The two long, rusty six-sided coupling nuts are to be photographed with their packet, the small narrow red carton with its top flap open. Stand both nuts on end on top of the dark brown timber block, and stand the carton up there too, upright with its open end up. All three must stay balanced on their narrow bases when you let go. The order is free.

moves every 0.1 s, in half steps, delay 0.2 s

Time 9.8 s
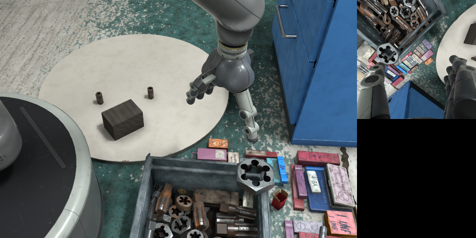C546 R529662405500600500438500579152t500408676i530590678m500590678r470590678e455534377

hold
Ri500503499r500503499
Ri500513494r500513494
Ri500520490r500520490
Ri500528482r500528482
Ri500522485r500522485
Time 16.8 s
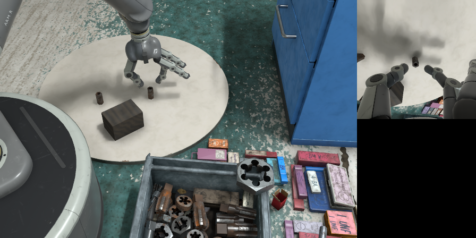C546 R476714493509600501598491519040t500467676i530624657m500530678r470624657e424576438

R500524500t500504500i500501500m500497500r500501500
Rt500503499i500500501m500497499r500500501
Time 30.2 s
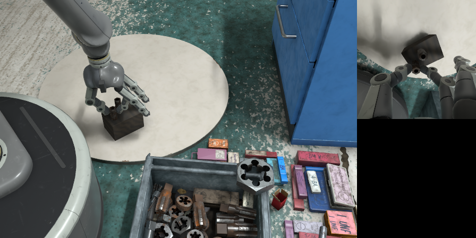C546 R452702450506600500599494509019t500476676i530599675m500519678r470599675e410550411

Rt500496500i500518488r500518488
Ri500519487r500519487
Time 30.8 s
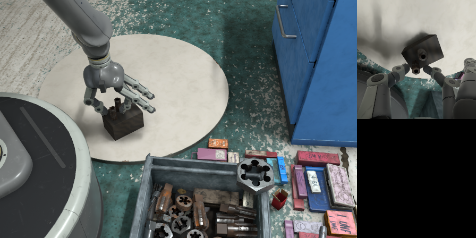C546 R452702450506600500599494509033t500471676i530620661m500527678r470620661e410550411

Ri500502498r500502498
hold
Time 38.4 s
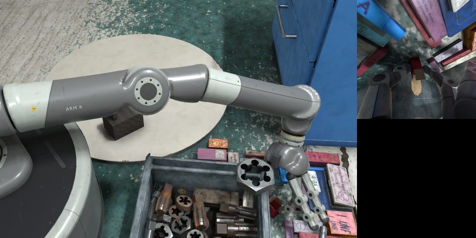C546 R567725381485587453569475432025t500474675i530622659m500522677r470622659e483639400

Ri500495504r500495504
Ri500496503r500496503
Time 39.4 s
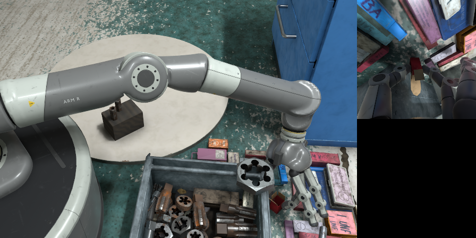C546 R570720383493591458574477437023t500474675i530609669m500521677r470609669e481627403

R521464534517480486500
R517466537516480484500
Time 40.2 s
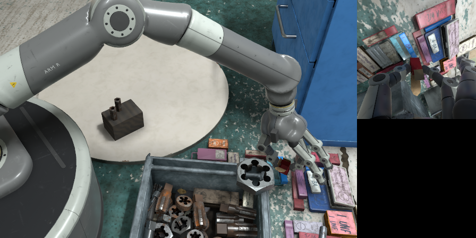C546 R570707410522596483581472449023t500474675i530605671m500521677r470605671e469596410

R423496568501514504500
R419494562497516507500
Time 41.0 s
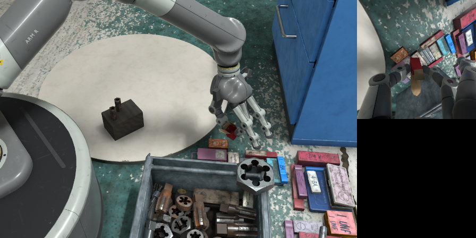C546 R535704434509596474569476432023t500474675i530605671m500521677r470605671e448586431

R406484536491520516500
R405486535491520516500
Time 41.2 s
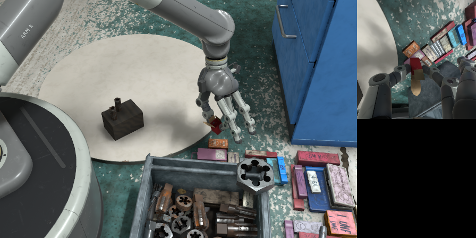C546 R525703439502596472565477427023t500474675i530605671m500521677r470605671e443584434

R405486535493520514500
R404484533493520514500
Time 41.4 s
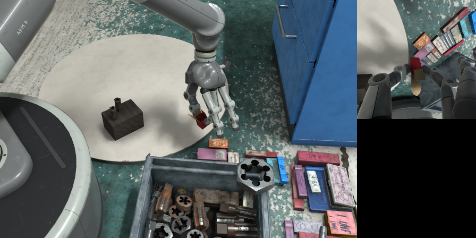C546 R514701443495595469560478423023t500474675i530605671m500521677r470605671e438583436

R403484531491520516500
R406486532493518514500
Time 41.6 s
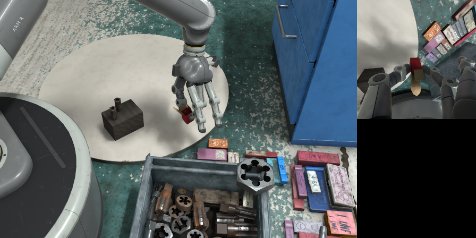C546 R500699448487594467554479418023t500474675i530605671m500521677r470605671e434581438

R406488532494518513500
R405490530494518513500
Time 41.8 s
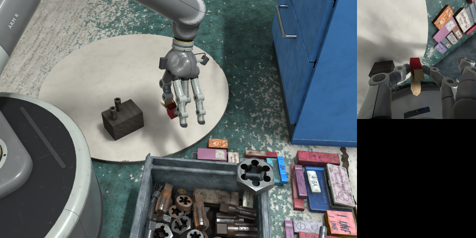C546 R492698451482592466550479416023t500474675i530605671m500521677r470605671e430580439

R409496530494516513500e467498512
R416502530498516511500
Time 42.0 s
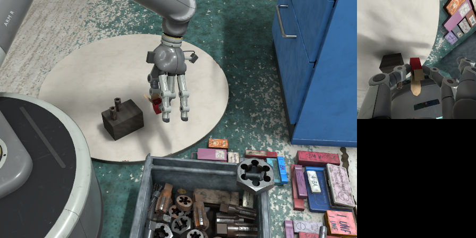C546 R482697454476591466545480413023t500474675i530605671m500521677r470605671e426578440

R433506526498512508500
R453506520499510506500
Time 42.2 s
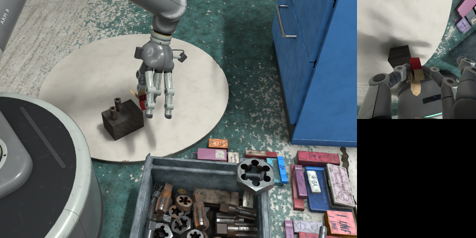C546 R470697459469589467540481410023t500474675i530605671m500521677r470605671e422578441

R473504511
hold
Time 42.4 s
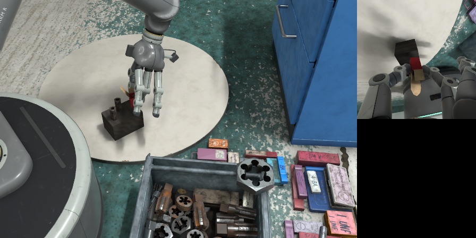C546 R466697460468589468538481409023t500474675i530605671m500521677r470605671e420578442

hold
hold
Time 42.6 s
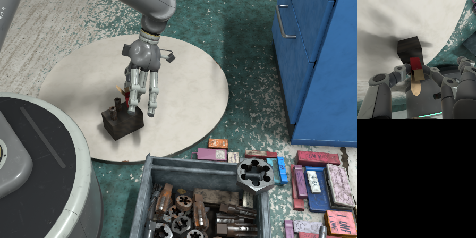C546 R465698461467589468537481409023t500474675i530605671m500521677r470605671e419578442

R500512500498500501500
R498522501496500501500
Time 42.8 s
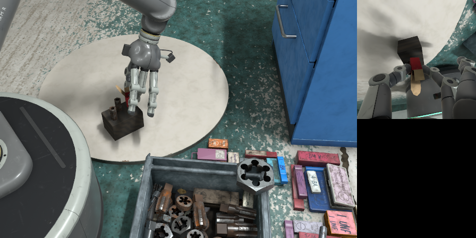C546 R465698461467589468537481409023t500474675i530605671m500521677r470605671e420578442

R498524501
R501518502
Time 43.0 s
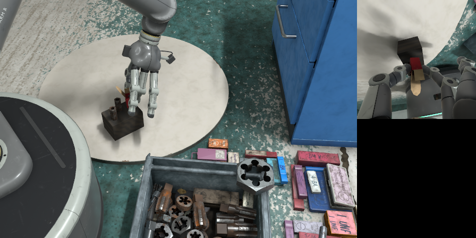C546 R465701461466588466537479410023t500474675i530605671m500521677r470605671e420580443

R502512499
R500506500
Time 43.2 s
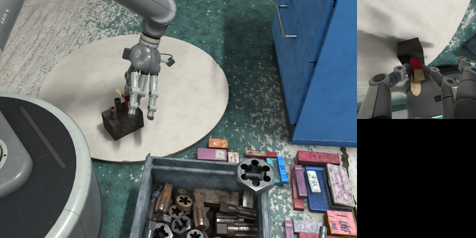C546 R465702461466588466537479410023t500474675i530605671m500521677r470605671e421581444

R500504500
hold
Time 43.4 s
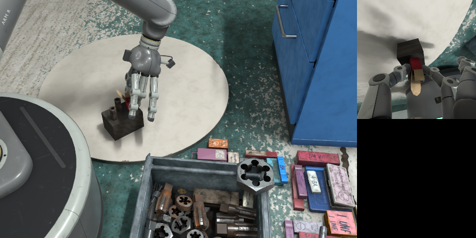C546 R465703461466588466537479410023t500474675i530605671m500521677r470605671e421582444

hold
Rm500498500
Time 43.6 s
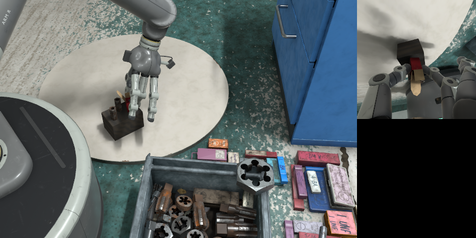C546 R465703461466588466537479410023t500475675i530605671m500521677r470605671e421582445

Rt500501500m500499500
Rt500499500m500501500
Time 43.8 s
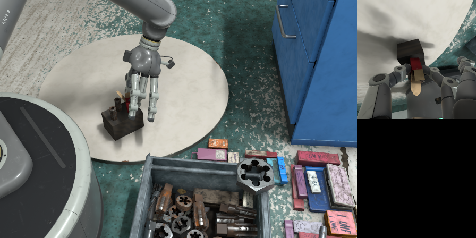C546 R465703461467588466537479410023t500475675i530605671m500521677r470605671e421582445

Rt500497500m500502500
Rt500496500m500503500
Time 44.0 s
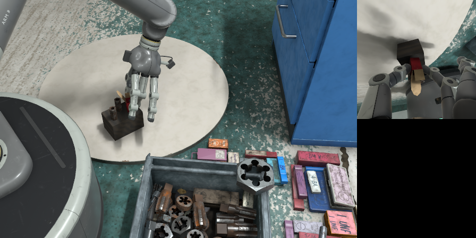C546 R465703461467588466537479410027t500473675i530605671m500523678r470605671e421582444

Rt500495500m500504500
Rt500495500i500509494m500507500r500509494
Rt500496500i500513491m500507500r500513491
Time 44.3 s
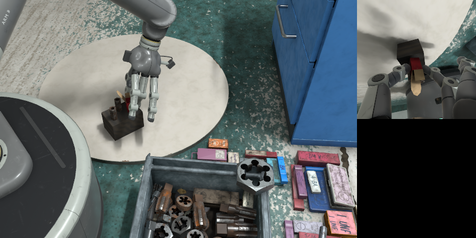C546 R465703461467588466537479410030t500471675i530605671m500524678r470605671e421582444

Rt500497500i500516489r500516489
Ri500512491r500512491
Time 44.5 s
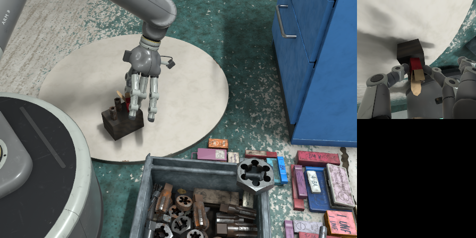C546 R465703461467588466537479410038t500468675i530614665m500530678r470614665e421582444

R500498500
R500484500i500504497r500504497
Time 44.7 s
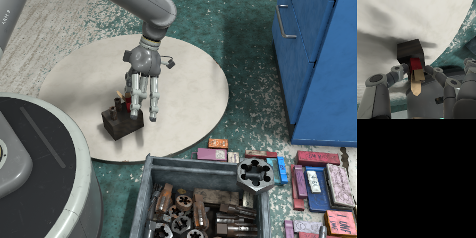C546 R465703461467588466537479410041t500467675i530621660m500531678r470621660e421582444

R502464499
R501440497i500501499r500501499
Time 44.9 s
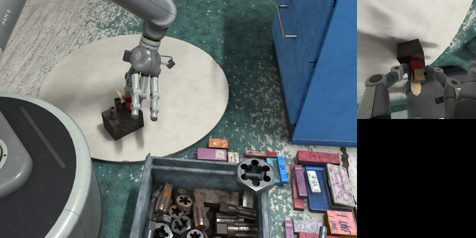C546 R465702461467588466537479410041t500467675i530623658m500531678r470623658e421581444

R498424497t500495500m500505500
R493414490t500488500m500512500
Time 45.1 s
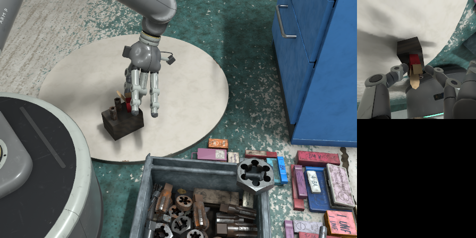C546 R465693460467588467537480409041t500467675i530624658m500531678r470624658e419577442

R488410482
R478416471
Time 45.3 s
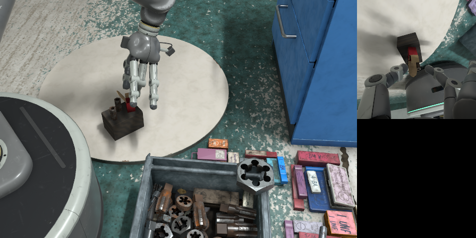C546 R464683459467588467537480409054t500461676i530624657m500538678r470624657e417572438

R471426464
R477440472
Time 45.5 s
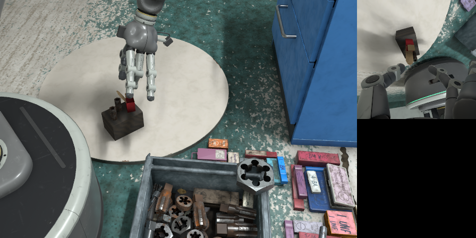C546 R461674456467588467537480409063t500456675i530624657m500542678r470624657e414566432

R487456484
R496476493
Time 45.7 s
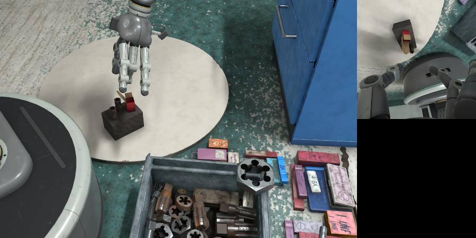C546 R460669453467589467537480409064t500455675i530624657m500543678r470624657e411560427

hold
R500500500
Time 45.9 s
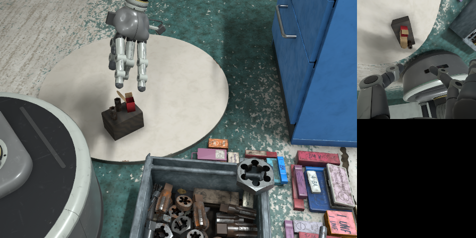C546 R459666453467588467537480409064t500455675i530624657m500543678r470624657e410559425

hold
hold
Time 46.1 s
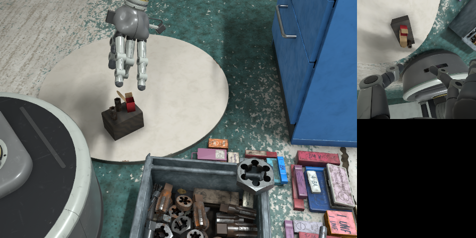C546 R459666453467588466537479409064t500455675i530624657m500543678r470624657e410559426

hold
hold
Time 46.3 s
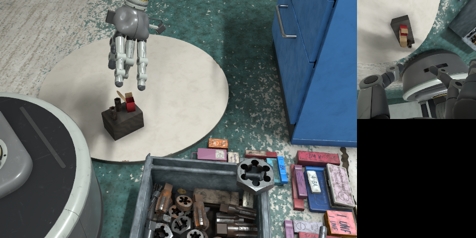C546 R459666453467588466537479410064t500455675i530624657m500543678r470624657e410559426

hold
hold
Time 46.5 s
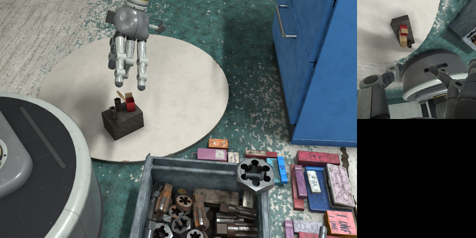C546 R459666453467588466537479410064t500455675i530624657m500543678r470624657e410559426

hold
hold
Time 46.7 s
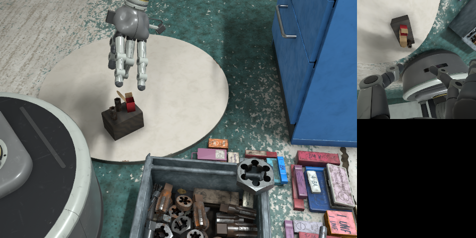C546 R459666453467588466537479410064t500455675i530624657m500543678r470624657e410559426

hold
hold
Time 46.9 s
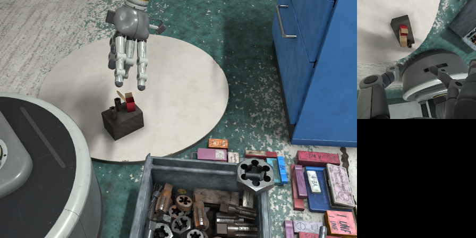C546 R459666453467588466537479410064t500455675i530624657m500543678r470624657e410559426

done
